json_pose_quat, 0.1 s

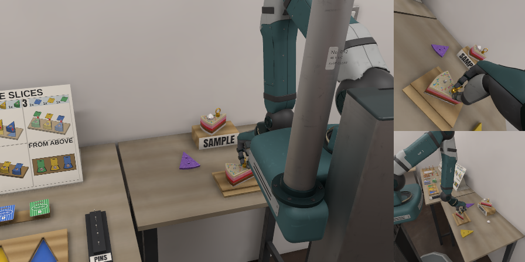R 405 108 70, 0 0 -100, 97 26 0, 1, tips 11 36 124, 18 59 125, 7 44 73. Base. Camera -562 445 785, 84 -16 -51, -17 -98 2
{"arm": {"position": [0.405, 0.108, 0.070], "rotation": [0.001, -0.610, -0.792, -0.001], "gripper": 0.001, "thumb": [0.011, 0.036, 0.124], "index": [0.018, 0.059, 0.125], "middle": [0.007, 0.044, 0.073]}, "base": [0.000, 0.000, 0.000]}

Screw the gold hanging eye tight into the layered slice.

{"arm": {"gripper": 0.000, "thumb": [0.017, 0.042, 0.122], "index": [0.018, 0.054, 0.123]}}
